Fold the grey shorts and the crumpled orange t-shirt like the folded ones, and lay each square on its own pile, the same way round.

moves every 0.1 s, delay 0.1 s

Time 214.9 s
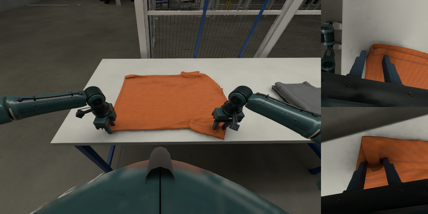C548 R575634330500600500400500500037e621569271 L443634333500600501501499600031e389554286 E500548

hold
R500500500500500499503
hold
R500500500500500500492 L499502499499500500490
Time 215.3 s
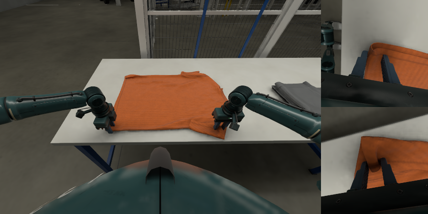C548 R575634330500600500400500500027e620569271 L443634333500600501501499600030e389554286 E500548

R500500500500500500490 L499502499499500500490
hold
R500500500500500500504 L500502499499500500503
R500500500500500500497 L500502499499500500496
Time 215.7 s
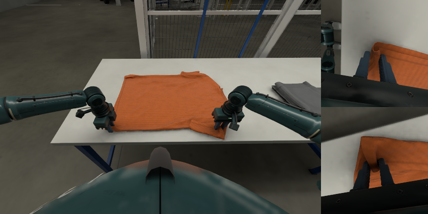C548 R575634330500600500400500500020e620569272 L443634333500600501501499600021e389554286 E500548

hold
hold
hold
R500500500500500500493 L499502498499500500493
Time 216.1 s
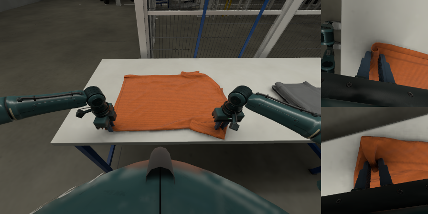C548 R575634330500600500400500500017e621569271 L443634333500600501501499600017e389554286 E500548

hold
hold
hold
R500500501500500500497 L500503499499500500497
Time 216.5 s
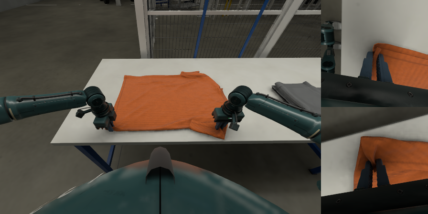C548 R575634330500600500400500500010e621569271 L443634333500600500501500600010e389554286 E500548

hold
R500500500500500500504
hold
hold
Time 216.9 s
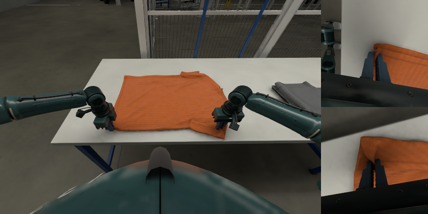C548 R575634330500600500400500500007e621569272 L443634333500600500501500600006e389554286 E500548

R500500500500500500495
hold
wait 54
R500501501
hold
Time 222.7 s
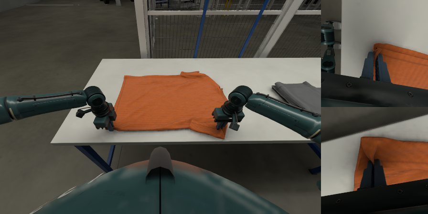C548 R575634330500600500400500500002e621569271 L443634333500600500501500600006e389554286 E500548

hold
hold
R500496499 L499501498
R500492498 L499500498
R500490497 L500499499
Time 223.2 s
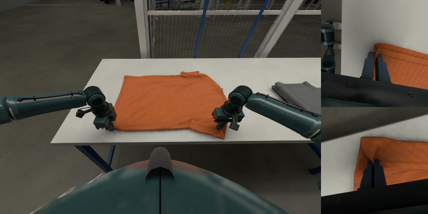C548 R575633330500600500400500500002e621569271 L443634332500600500501500600006e389554286 E500548

R499490496 L500498500
R498489495 L500497500500500501495
R498489494 L500496500
R499488494 L500495500
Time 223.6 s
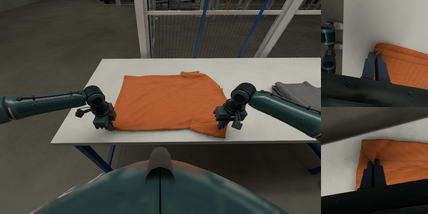C548 R575629328500600500400500500002e622567270 L443633332500600500501500600004e389554286 E500548

R498488493 L500495500
R497488492e504492498 L500496500
R497489491 L500496500
R497489490 L500496500
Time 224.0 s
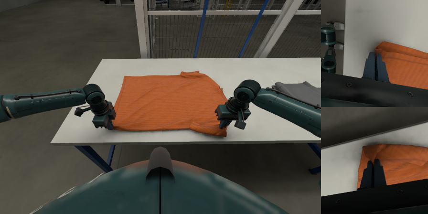C548 R574624325500600500400500501002e624565269 L443631332500600500501500600003e389553286 E500548

R497489490 L500496500
R496490490 L499496500
R496491490 L499496500
R495492490 L500497499
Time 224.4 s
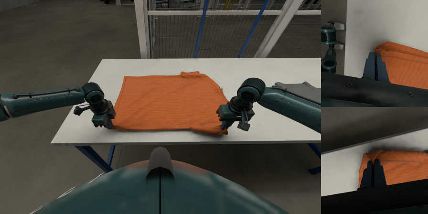C548 R573619321500600500400500501002e625563268 L443629332500600500501500600003e388552286 E500548

R495493490 L500497499
R496494490 L500497500
R496495491 L500498500
R496496491 L500498499
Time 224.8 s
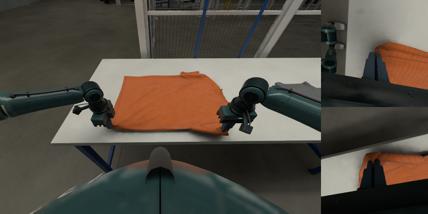C548 R570616317500600500400500501002e626562267 L443628332500600500501500600003e388552286 E500548

R497497492
R498498495
hold
L500500500
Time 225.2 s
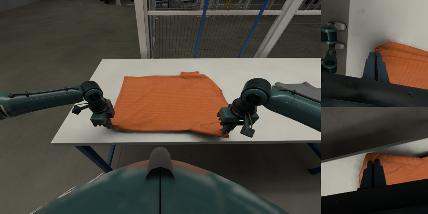C548 R569614314500600500400500501002e627561266 L443627332500600500501500600003e388552286 E500548

hold
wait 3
R499498496499499500500 L500499500
R499495492498498500500
R499494491498498500500 L500498499
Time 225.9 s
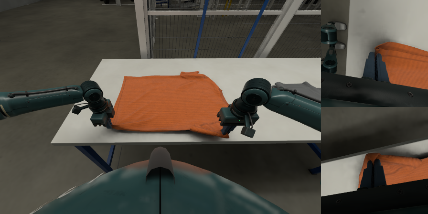C548 R569614312500600499400500500002e627561266 L443627332500600500501500600003e388552286 E500548

R498494490498498500500 L500498498
R498494489497498500500 L500497498
R498493488497498500500 L500497498
R498493487497497500500 L500497497
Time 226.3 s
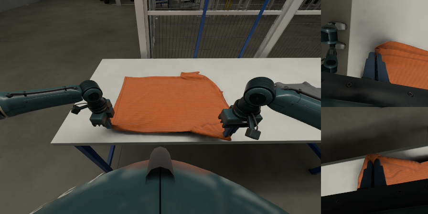C548 R568611308500600496400500496002e628560265 L443626331500600500501500600003e387551285 E500548

R498493486497497500500 L500497496
R499493485496497500500 L500496495
R499493485496497501500 L500496493
R499494485496497501500 L500496491
